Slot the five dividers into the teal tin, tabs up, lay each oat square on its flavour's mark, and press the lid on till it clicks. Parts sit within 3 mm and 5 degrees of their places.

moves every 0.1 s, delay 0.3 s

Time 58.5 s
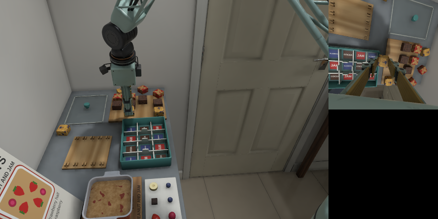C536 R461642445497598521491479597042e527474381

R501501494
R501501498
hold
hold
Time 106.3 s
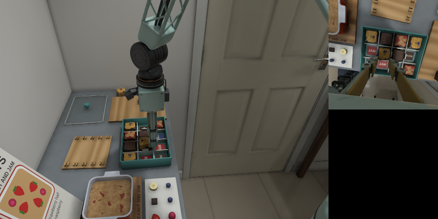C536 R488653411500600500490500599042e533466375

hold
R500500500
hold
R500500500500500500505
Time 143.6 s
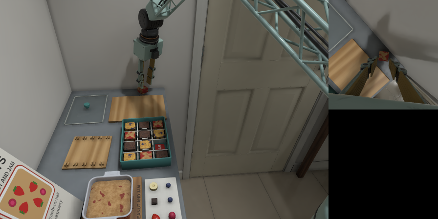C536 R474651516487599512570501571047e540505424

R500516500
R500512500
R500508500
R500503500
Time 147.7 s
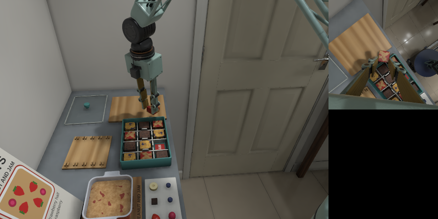C536 R483644449507600506575499434042e535473389

R505500470500519498500
R504501470500519498500
R504501470500520497500
R504501471500519497500
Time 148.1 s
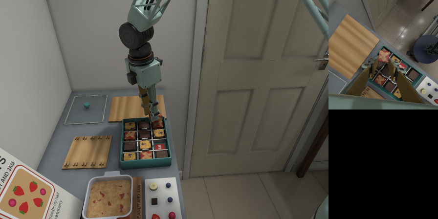C536 R485644437511599505553499415042e534470383

R505500470500519497500
R505500468501517498500
R504500466501514498500
R504500472500508499500
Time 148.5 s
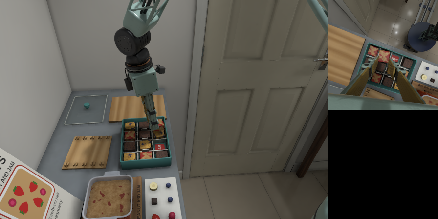C536 R487644424515599504528499404042e532468377

R503501482499503499500
R502501492
hold
hold
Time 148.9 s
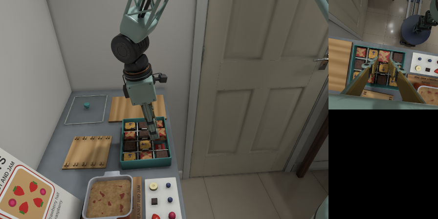C536 R489644412517599503511501401042e530465370

hold
R500505500
R500511501
R500518501
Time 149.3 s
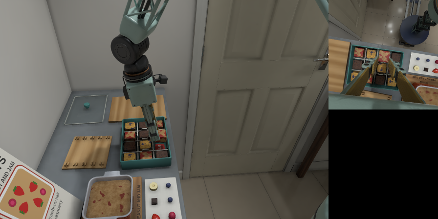C536 R489644411517598502511500401042e530465369

R500520500
R499519500
R500515500
R500511500
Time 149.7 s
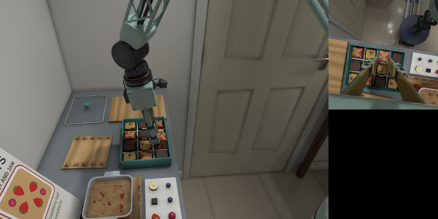C536 R489650411518598502511500401042e528467371

R500508500
hold
hold
hold
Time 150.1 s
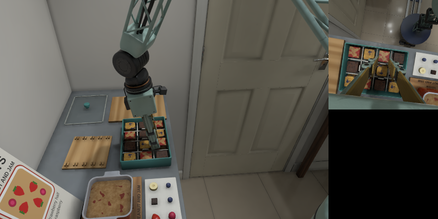C536 R489656411518598502511500401042e524471374

hold
R500501500500501500505
hold
R500500500
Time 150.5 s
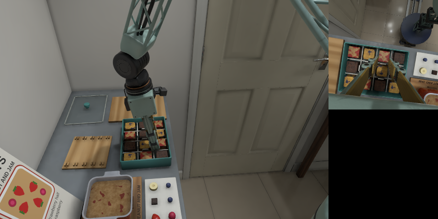C536 R489656411517598502511500401042e524472374

hold
R500499500
R499492500
R497483500
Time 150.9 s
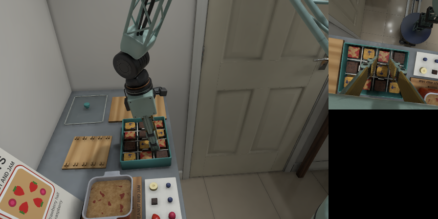C536 R489656411517598502510500400047e524472374

R494476502
R490476506500500501500
R479484517
R466493527499500502500
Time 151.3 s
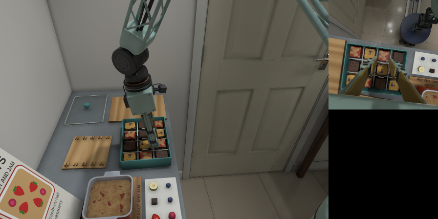C536 R488652411517598502510500401047e525470373

R458501534499500502500
R456503536500500503500
R454503537500500504500
R454504537501500504500
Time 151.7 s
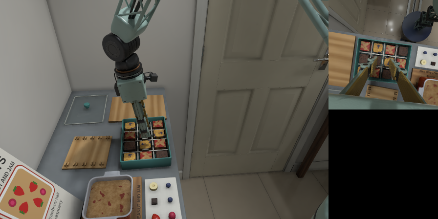C536 R478646419515599501510500401047e526470373

R455504536501500504500
R455504536501500505500
R455504537501500505500
R455504537501499505500
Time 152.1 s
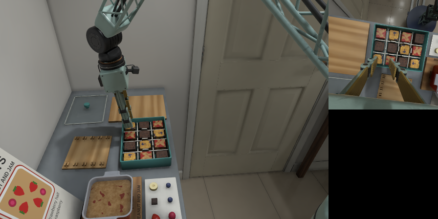C536 R460647434513599500510499400047e519481381

R454504537502499505500
R454504537502500505500
R454504536501500505500
R455504537501500505500
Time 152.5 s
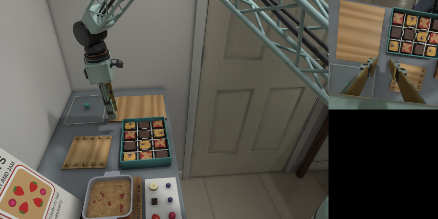C536 R441648449509600499510498401047e512495389

R456505536502500505500
R458504534502500505500
R461504531502500505500
R466504528
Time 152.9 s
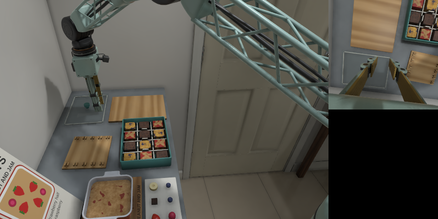C536 R423648464505600499510498401047e504514397

R473504521501500503500
R481504515
R489503509
R494501504
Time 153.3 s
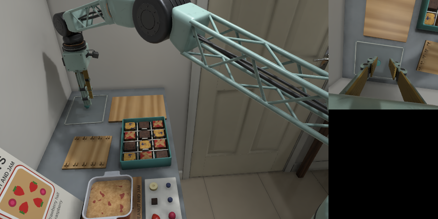C536 R408649476502600499510499401047e497539403

hold
R499502500501500501500
hold
hold
